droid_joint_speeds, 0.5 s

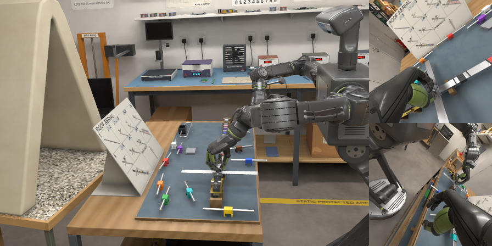R joints 67 87 -68 127 119 -67 -56, 297 -256 124, -1 0 -100, -1 100 0, 32, tips 15 23 124, 24 71 125, 7 71 126, -10 40 66, -21 39 59. L joints 100 41 -113 120 50 -71 94, 474 137 80, -1 0 -100, -100 -6 1, 4, tips 18 -38 123, 23 -60 125, 6 -54 122, -10 -40 61, -21 -40 55. Torso joints 410. Base. Camera 379 1431 683, 15 -94 -31, -99 -14 -5

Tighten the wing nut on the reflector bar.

[0.00, 0.00, 0.00, 0.00, 0.00, 0.00, 0.00, 0.66, 0.000, 0.000, 0.000, 0.000, 0.000, 0.000, 0.000, 0.000, 0.000, 0.000, 0.000, 0.000, 0.000, 0.000, 0.000, 0.12, 0.23, -0.16, -0.14, 0.42, 0.89, -1.42, 1.00, -0.006, 0.016, 0.006, 0.001, -0.008, 0.004, -0.001, -0.004, 0.003, 0.000, -0.001, -0.005, -0.001, 0.000, -0.005, -0.001, 0.000, 0.000, 0.000]
